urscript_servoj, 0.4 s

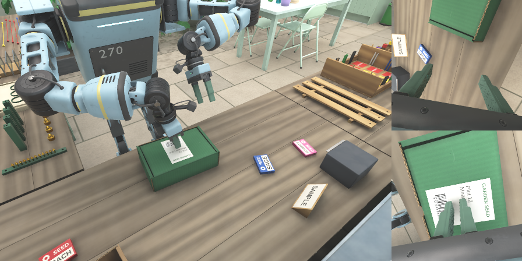R joints 98 15 -84 79 80 -79 -21, 539 -4 96, 3 20 -98, 100 -9 1, 12. L joints 116 47 -105 136 48 -80 5, 453 174 160, 56 -1 -83, -83 0 -56, 80. Torso joints 446. Base. Camera 1039 -241 634, -63 40 -66, 54 84 0
servoj([1.7143, 0.2594, -1.4631, 1.3874, 1.4003, -1.3789, -0.3719]) # right
rq_move(228) # right
servoj([2.0261, 0.8208, -1.8370, 2.3653, 0.8412, -1.3999, 0.0905]) # left
rq_move(69) # left
set_torso([0.446])
set_base([0.000, 0.000, 0.0000])

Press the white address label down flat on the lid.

servoj([1.6733, 0.2846, -1.4788, 1.4814, 1.3568, -1.3612, -0.3019]) # right
servoj([2.0247, 0.8188, -1.8379, 2.3623, 0.8386, -1.4026, 0.0921]) # left
set_base([0.000, 0.000, -0.0001])
